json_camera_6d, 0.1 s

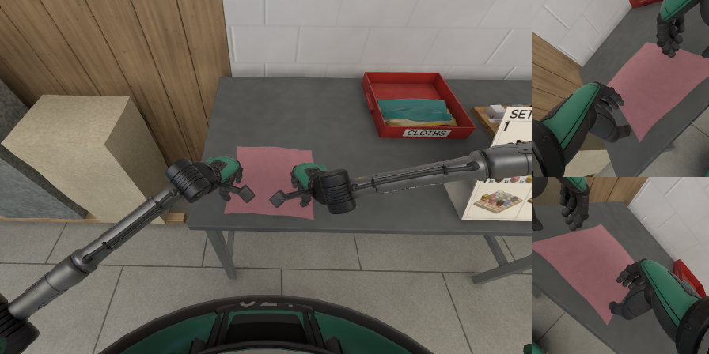R 89 43 647, 0 53 85, -20 -83 52, 42, tips 15 19 124, 21 75 126, 4 75 125, -13 76 122, -28 78 109. L -89 29 651, 1 53 85, -31 81 -50, 42, tips 15 -19 124, 21 -75 125, 4 -75 125, -13 -76 122, -28 -78 109. Base. Head 0 54. Camera 622, 0 -58 -82
{"right": {"position": [0.089, 0.043, 0.647], "rotation": [-0.980, 0.167, -0.104, -0.197, -0.833, 0.517], "gripper": 0.042, "thumb": [0.015, 0.019, 0.124], "index": [0.021, 0.075, 0.126], "middle": [0.004, 0.075, 0.125], "ring": [-0.013, 0.076, 0.122], "little": [-0.028, 0.078, 0.109]}, "left": {"position": [-0.089, 0.029, 0.651], "rotation": [0.952, 0.255, -0.168, -0.305, 0.808, -0.504], "gripper": 0.042, "thumb": [0.015, -0.019, 0.124], "index": [0.021, -0.075, 0.125], "middle": [0.004, -0.075, 0.125], "ring": [-0.013, -0.076, 0.122], "little": [-0.028, -0.078, 0.109]}, "base": [0.000, 0.000, 0.000], "head": [-0.001, 0.942]}

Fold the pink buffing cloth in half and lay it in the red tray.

{"right": {"position": [0.090, 0.053, 0.646], "rotation": [-0.982, 0.163, -0.099, -0.190, -0.830, 0.524], "gripper": 0.042, "thumb": [0.015, 0.019, 0.124], "index": [0.021, 0.075, 0.126], "middle": [0.004, 0.075, 0.125], "ring": [-0.013, 0.076, 0.122], "little": [-0.028, 0.078, 0.109]}, "left": {"position": [-0.089, 0.039, 0.651], "rotation": [0.952, 0.256, -0.169, -0.307, 0.805, -0.507], "gripper": 0.042, "thumb": [0.015, -0.018, 0.124], "index": [0.021, -0.076, 0.125], "middle": [0.004, -0.075, 0.125], "ring": [-0.012, -0.075, 0.122], "little": [-0.028, -0.078, 0.109]}, "base": [0.000, 0.000, 0.000], "head": [-0.004, 0.940]}
